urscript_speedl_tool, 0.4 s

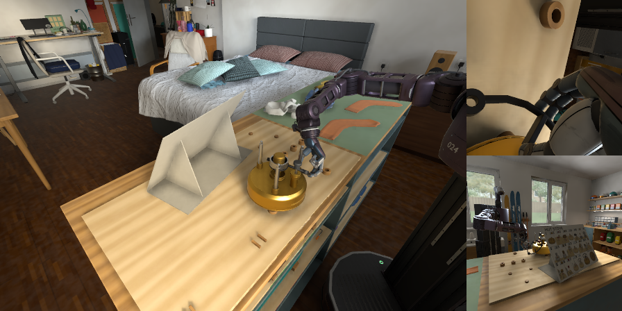R 246 505 620, -50 69 -52, 86 45 -22, 35, tips 14 15 105, 20 63 106, 5 62 105, -8 35 48, -18 33 44. Base. Camera 573, -1 58 82, 100 1 0

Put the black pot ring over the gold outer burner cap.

speedl(in_tool([0.000, -0.003, -0.008, 0.02, -0.01, -0.03]), a=5)
rq_move(195)
set_thumb([0.000, 0.000, 0.000])
set_index([0.000, 0.000, 0.000])
set_middle([0.000, 0.000, 0.000])
set_ring([0.000, 0.000, 0.000])
set_little([0.000, 0.000, 0.000])
set_base([0.000, 0.000, 0.000])
